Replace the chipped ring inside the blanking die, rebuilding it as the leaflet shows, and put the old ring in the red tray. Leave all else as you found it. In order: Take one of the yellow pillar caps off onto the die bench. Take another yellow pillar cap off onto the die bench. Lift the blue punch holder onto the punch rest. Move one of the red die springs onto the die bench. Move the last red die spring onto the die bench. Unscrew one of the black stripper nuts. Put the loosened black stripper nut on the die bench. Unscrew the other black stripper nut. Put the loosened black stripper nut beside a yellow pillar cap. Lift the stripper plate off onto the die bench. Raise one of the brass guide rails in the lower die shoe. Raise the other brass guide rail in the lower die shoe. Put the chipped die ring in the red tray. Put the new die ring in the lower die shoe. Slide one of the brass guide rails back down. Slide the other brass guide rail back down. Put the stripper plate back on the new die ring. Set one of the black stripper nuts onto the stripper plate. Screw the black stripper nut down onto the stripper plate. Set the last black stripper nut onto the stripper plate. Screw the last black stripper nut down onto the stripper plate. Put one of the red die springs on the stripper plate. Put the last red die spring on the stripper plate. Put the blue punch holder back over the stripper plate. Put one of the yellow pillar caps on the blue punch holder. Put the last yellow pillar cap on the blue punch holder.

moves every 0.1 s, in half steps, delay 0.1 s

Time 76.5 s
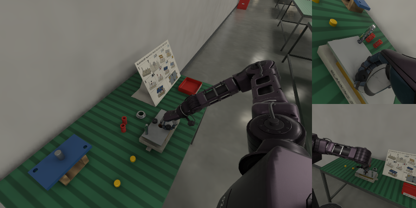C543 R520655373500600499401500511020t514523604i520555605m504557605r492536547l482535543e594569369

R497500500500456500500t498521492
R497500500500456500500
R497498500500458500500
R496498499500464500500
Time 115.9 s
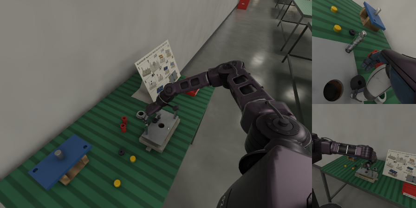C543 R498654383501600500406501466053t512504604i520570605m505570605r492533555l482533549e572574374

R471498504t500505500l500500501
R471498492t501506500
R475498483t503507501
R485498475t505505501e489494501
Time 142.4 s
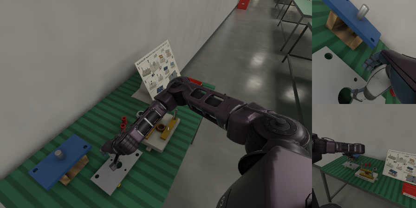C543 R456657331500600499412501547052t513507604i517571605m504572605r489572602l476574592e524586361

Rt500493501i501509501m500505501r500487497l501494501
Rt500487500i502514500m501512501r501471484l504475497
Rt500486499i502513499m502515500r502465464l506460478
Rt500490498i501508498m501512499r502478462l504468462
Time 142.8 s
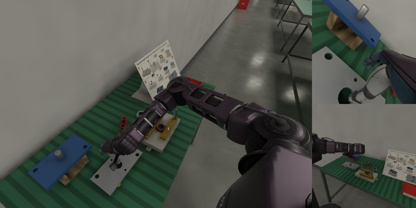C543 R456657331500600499412501547072t512497605i519584606m504580606r490549591l479555591e524586361

Rr501492475l502486467
Rl500499482
Rl500501493
Rr500500498l500501497
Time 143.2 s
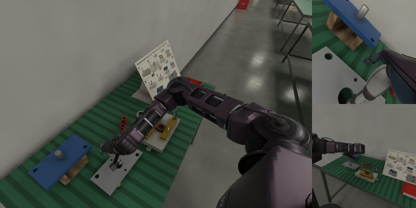C543 R456657331500600499412501547080t512490603i519586605m505589605r491533559l482532553e524586361

Rl500501498
Rr500500498
Rr500500498
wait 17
R517484517t500515501i500491500m500491500
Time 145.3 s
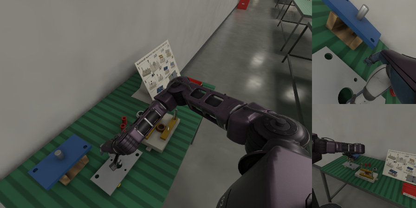C543 R456657331500600499412501547080t512490603i519587605m505589605r491534556l482533551e524586361

R535468536t500517501i500489500m500488500
R554450554t500515501i501490500m500488500e567458544
R563442562i501490499m500488500e582452546
R568438568t500507500i500490500m500488500e596450544
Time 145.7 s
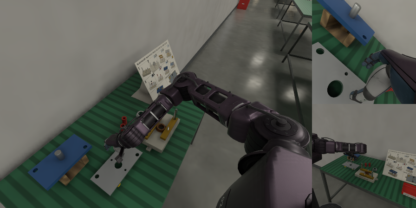C543 R462652337500600499412500547059t512505604i520576605m505578605r491534556l482533551e531581366

R570436570i500495500m500495500e602454536
R568436568t501500500m500499500e604456528
R567436570t501510499i500495500m500495499r500500499l501500499
R569442571t500502500i500498500m500497500
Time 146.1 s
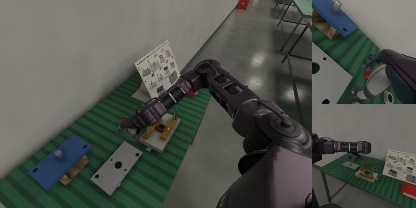C543 R475640351500600499412500547045t513511604i520568605m505569605r491534556l482533551e550572374

R570452570t500512499i499494499m500494499
R564478564t499497500i500501500m501501500
R556508558
R548548552
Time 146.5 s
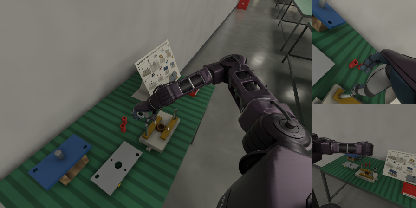C543 R488631365500600499412500547032t513519604i519563605m505564605r492533555l482533550e571568375

R545574547
R538578539
R530564530
R517538517
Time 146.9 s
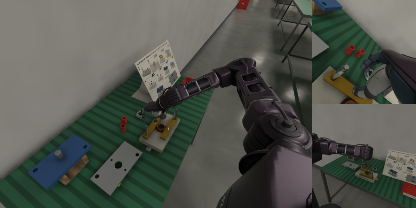C543 R497643375500600499412501547040t512513604i520566605m506566605r492533555l482533550e579570374

hold
hold
R500498497
hold
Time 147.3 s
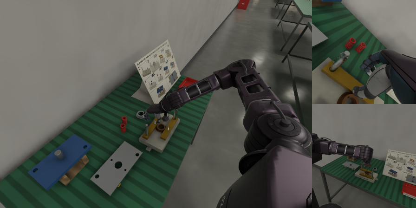C543 R500647377500600499412501547040t512513604i520566605m506566605r492533555l482533550e579571373

R500510497
R500528497
R498546499
R497554497
R498550499e475514503
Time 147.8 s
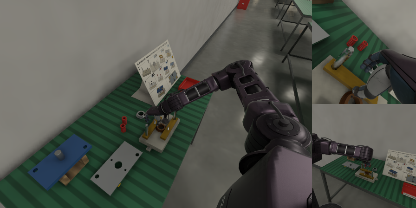C543 R500652377500600499412501547040t512513604i520566605m506566605r492533555l482533550e577573374

R500540497e477510502
R500524497
hold
R500502497
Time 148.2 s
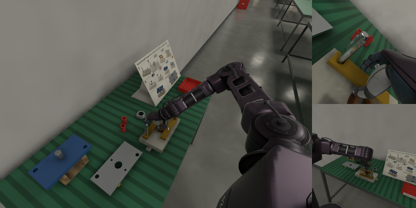C543 R499661377500600499412501547040t512513604i520566605m506566605r492533555l482533550e573575374

hold
Rt501505500i500495500m500496500
hold
Ri500495500m500496500
Rt500504500i500495500m500496500
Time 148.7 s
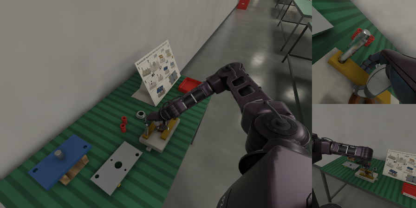C543 R499661377500600499412501547034t513516604i520562605m506564605r492533555l482533550e573575374

Ri500495500m500496500
Rt500503501i500499500m500496501
Rt500498500m500496500
Rt500504499i499496499m499498499
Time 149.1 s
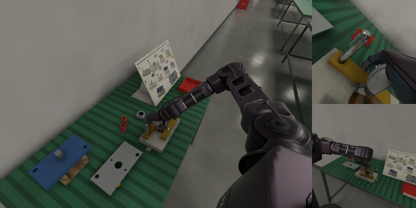C543 R499661377500600499412501547028t513519605i520560606m506559606r492533555l482533550e573575374

Rt501515496i499490498m499494497r500501498l500500499
Rt502524492i499486496m499489495r500500497l500500498
Rt502525492i499486496m500488496
Rt502525492i498485496m500488496r500500498l501500498
Rr500500498l501500498
Rr500500498
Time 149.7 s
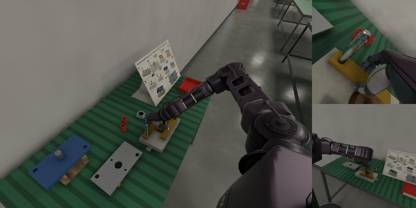C543 R499661377500600499412501547024t513521604i520558606m506558605r492534552l483533547e573575374

Rr500500498l500500498
R501496498
R501484498r500501498l500500498
R500470500
R498458499502500501500
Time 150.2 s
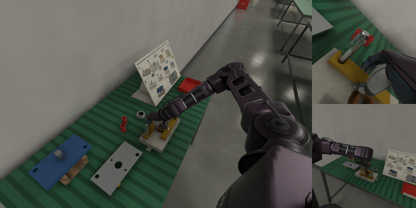C543 R499660377501600499412501547024t513521604i520558606m506558605r492534549l482533544e573575374

R500454497
R500454497503500500500t502525491i498485495r500501499l500501499
R498460499504498498500
R497472497508492496500
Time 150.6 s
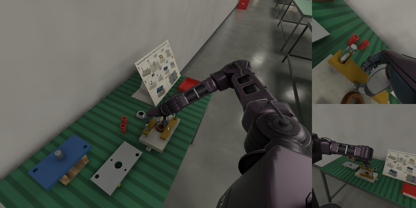C543 R499652377500600500412500547024t513521604i520558606m506558605r492535548l482534543e576573374

R494486498511488496500
R494496498512488494500r499501499l500501500
R493498499513488493500
R494498498513488493500
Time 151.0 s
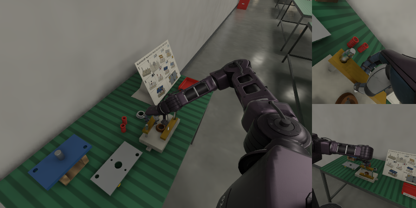C543 R498650377503600507409500541024t513521604i520557605m506558605r491536547l482535543e576572374

R496500499515490494500
R500506497514494496500
R500510497512498494500
R501508498508500496500
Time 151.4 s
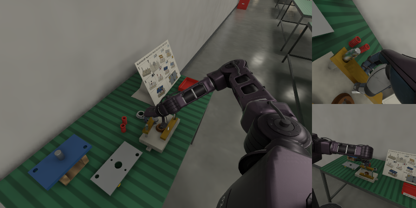C543 R497651377506598517406500535024t513521604i520557605m506558605r491536547l482535543e574572374

hold
hold
hold
R501502498t501513496i499493498m499494498
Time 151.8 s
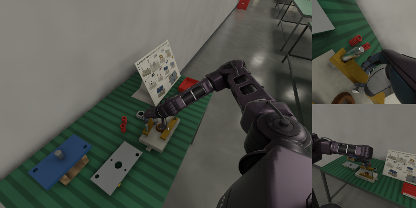C543 R498652377507598519406500535024t513521604i520557605m506558605r491536547l482535543e572573374

Rt500499500i500499500m500499500
Rt500498500i500502500m500502500
Rt500496500i500504500m500504500
Rt500492500i500508500m500509500r500500501l500500501
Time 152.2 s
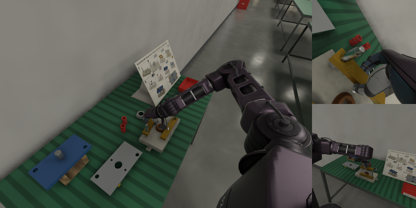C543 R498652378507598519406500535028t513518604i520559606m506559605r491536547l482535543e572573374

R500500497r501497503l500500503
Rt500496500i500504500m500503500r500498505l500499503
Rr500499503l501498505
Rt500501500r500500502l501498503
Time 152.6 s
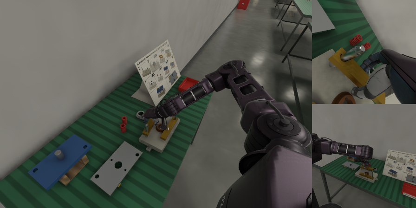C543 R498652378507598519406500535042t513511604i520566606m506567605r491534551l481534546e572573374

Rr500500502l501499502
Rl500500502
Rr500500502
Rr500500502
R500494497
R500476497r500500501
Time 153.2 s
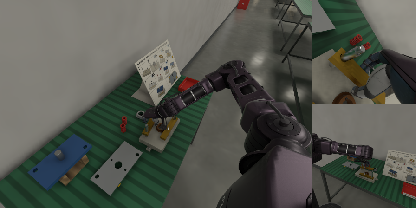C543 R498652378507598519406500535041t513512604i520566606m506566605r492534555l482533550e572573374

R503456500
R517450501496504502500
R539458503492506504500
R568468509485510506500
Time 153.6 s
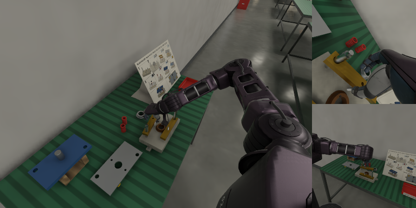C543 R500645378507598517407500537041t513512604i520566606m506566605r492534555l482533550e576571374

R592476513481512508500
R604486515480514509500
R601500512481514510500e604496448
R571524508487510507500
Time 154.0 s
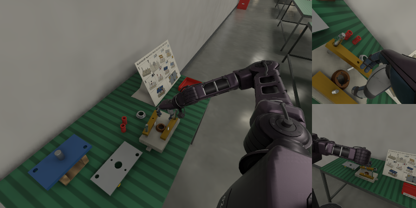C543 R517641380502600505410500544041t513512604i520566606m506566605r492534555l482533550e595568368

R534542502492506504500
R510538500
hold
hold
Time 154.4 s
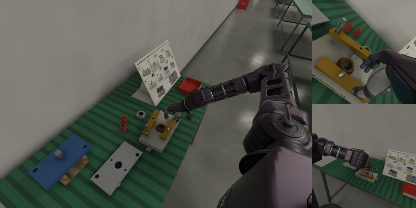C543 R524647381500600500412500547041t513512604i520566606m506566605r492534555l482533550e603569365

hold
R498518499
R498538499
R498552499
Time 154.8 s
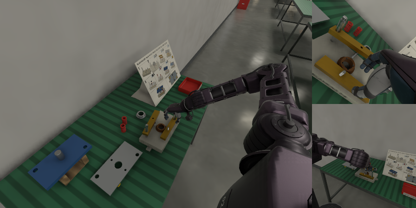C543 R524650381500600500412500547041t513512604i520566606m506566605r492534555l482533550e602569365

R498554499
R498546499
R498534499
R500518497
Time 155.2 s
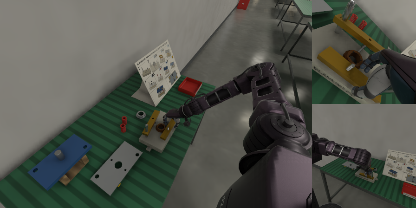C543 R524659381500600500412500547041t513512604i520566606m506566605r492534555l482533550e596570368

R500506497
hold
Rt500505500i500495500m500495500
hold
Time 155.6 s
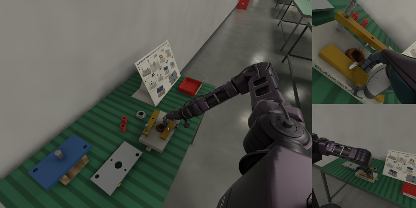C543 R524661381500600500412500547041t513512604i520566606m506566605r492534555l482533550e594571369

Rt500505500i500494500m500495500
Rt499504500i500494500m500495500
Rt499504500i500494500m500495500
Rt500504500i500499500m500497500
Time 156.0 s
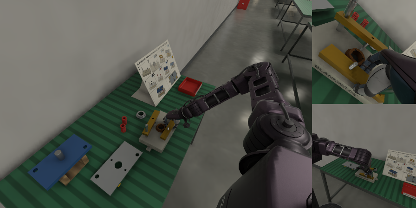C543 R524661381500600500412500547028t513518604i520559606m506559606r492534555l482533550e594571369

Ri500496499m500497499
Rt501514497i499491498m499493497r500500499l501500499
Rt502523493i498486496m499488495r500500497l501500498
Rt503526491i498485496m499487495
Rt503527490i498484495m500486495l500500498
Rr500500498l500500498
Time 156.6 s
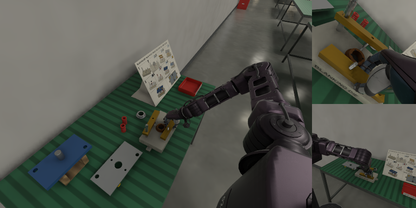C543 R524661381500600500412500547024t513521604i520557606m505558605r492534553l482533548e594571369

Rr500500498
Rr500500498l501500498
hold
Rr500500498l500500498
R500492497
R500478497
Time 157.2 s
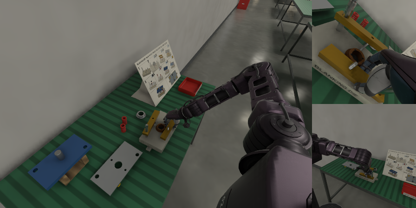C543 R524661381500600500412500547024t513521604i520557606m506558605r492533549l482533545e594571369

R498464499
R500456497r500501499l500501499
R500456497499498502500
R500460497e522488492
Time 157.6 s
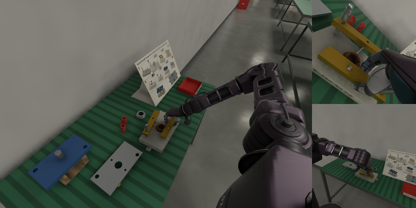C543 R524655381500600500412500547024t513521604i520557606m506558605r492534548l482534544e597570367

R503470497493496502500e515486494
R504480495490490502500t502526490r500501499l500501499
R507488495488488506500
R505494497487486507500
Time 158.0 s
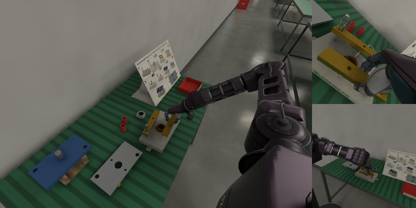C543 R525650381499600495410501543024t513520604i520557606m506557605r492535547l482535543e601568366

R505498497487488507500
R503500497487490507500r499501500
R501504498487494507500
R501510498486496504500
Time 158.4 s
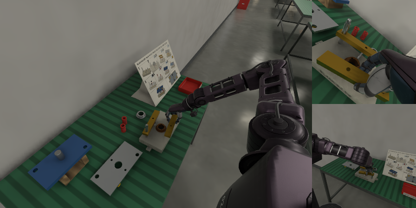C543 R526650380495599486407500536024t512520604i520557606m506557605r491535547l481535543e601566366

R500510500490500502500
R498508499
hold
hold
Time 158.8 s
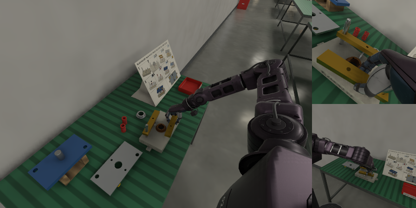C543 R526652381493598481406500535024t512520604i520556605m506557605r491536547l482535542e599566366

hold
R500502497t502515496i499493498m499494498
Rt500501500i500500501m500499500
Rt500498500i500502500m500502500
Rt500497500i500504500m500504500
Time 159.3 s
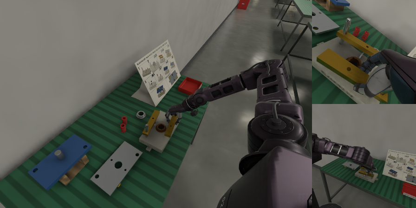C543 R526652381493598481406500535026t512518605i520557606m506557605r491536547l482535542e599567367

Rt500492499i500510499m500510499r500500501l500499501
Ri500508500m500508500r500497503l500498505
Rt500497500m499504500r500499505
Ri500501500r500499503l500498505
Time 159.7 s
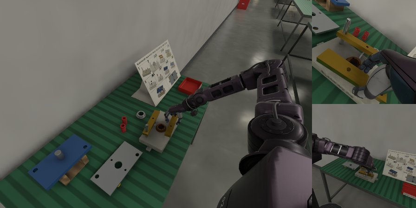C543 R526652381493598481406500535041t512511604i520565606m506566605r491535548l482534544e599567367

Rr500500502l499499506
Rt501501500r500500502l499500506
Rl499500505
Rr500500502l499501504
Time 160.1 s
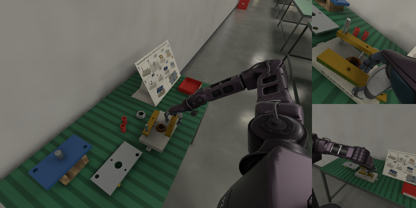C543 R526652381493598481407500535042t512511604i520566606m505566605r492534553l482532550e599567367

Rt500501500
R498498496t500494500i500506500m500506500r500500501l499500502
R498476496i500507500m500507500
R498454496500498500500l499500500
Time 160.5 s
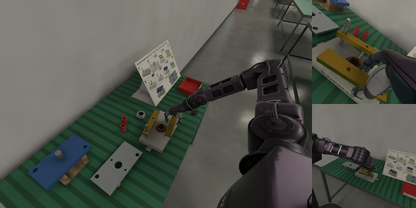C543 R526652381493598481407500536047t513509604i520569606m505569605r492534555l482533554e599566366

R494444495503484500500l500500498
R489450491507466498500
R479470491513448497500t500499500l501500498
R474488491518436497500
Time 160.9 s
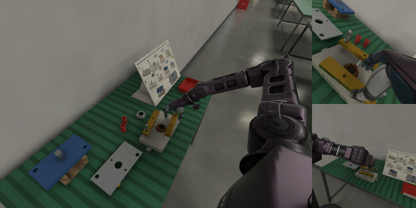C543 R525642380496599483402500522054t513506604i520573606m505573605r492534555l482533552e603565365

R471496492520428498500l500500498
R474498491520426501500l500500498
R476498491519426505500
R476498491519428508500
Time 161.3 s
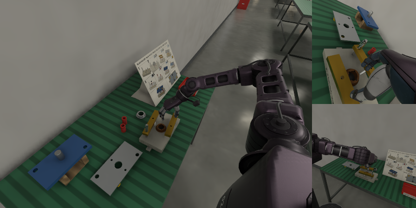C543 R520641379501600496403500475055t513505604i520573606m505573605r492534555l482533550e597567368

R476498491518428509500
R478498492517428511500
R478500492516428513500
R478502495514428514500
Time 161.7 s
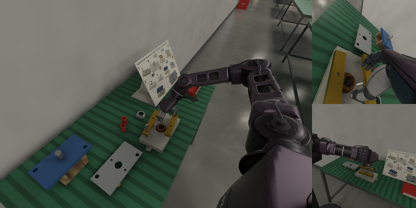C543 R515641378494600506427500432055t513505604i520573606m505573605r492534555l482533550e589569371

R481508495511436514500
R485514496508450512500
R491512498505472507500
hold
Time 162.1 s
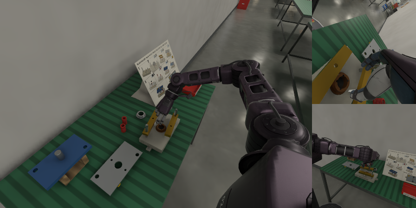C543 R512643378482598508459500409055t513505604i520573606m505573605r492534555l482533550e582571373

R500500497500498500500
hold
hold
R498516499
R500534497
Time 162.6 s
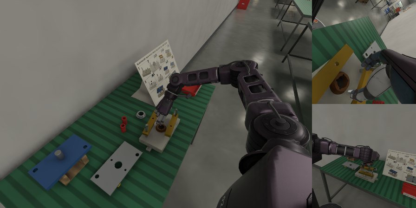C543 R511643378481598508461500408055t513505604i520573606m505573605r492534555l482533550e580572373

R501548498
R501550498
R501550498
R501548498
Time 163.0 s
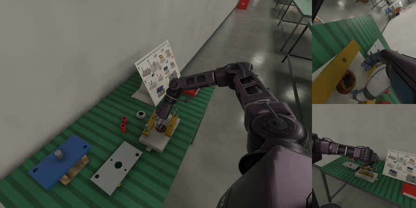C543 R511651378481598508461500408055t513505604i520573606m505573605r492534555l482533550e578574373

R500542497e482512500
R501532498e483508502
R498518499
hold
